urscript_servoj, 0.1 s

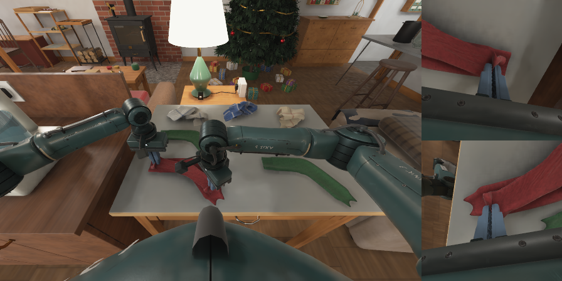R joints 71 18 -86 108 -107 94 -33, 359 -6 795, -1 0 -100, 84 54 -1, 3. L joints 64 44 -72 101 72 -94 53, 457 198 793, -1 0 -100, 3 100 0, 3. Torso joints 312. Base. Head 0 45. Camera 111 0 1242, 71 0 -71, 0 -100 0
servoj([1.2447, 0.3121, -1.5070, 1.8849, -1.8726, 1.6319, -0.5829]) # right
rq_move(247) # right
servoj([1.1226, 0.7629, -1.2510, 1.7676, 1.2639, -1.6332, 0.9178]) # left
rq_move(247) # left
set_torso([0.312])
set_base([0.000, 0.000, 0.0000])
set_head([-0.0007, 0.7865])

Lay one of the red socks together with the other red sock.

servoj([1.2317, 0.3125, -1.5203, 1.8839, -1.8904, 1.6198, -0.5810]) # right
servoj([1.1075, 0.7680, -1.2565, 1.7654, 1.2513, -1.6159, 0.9117]) # left
set_base([0.000, 0.000, -0.0001])
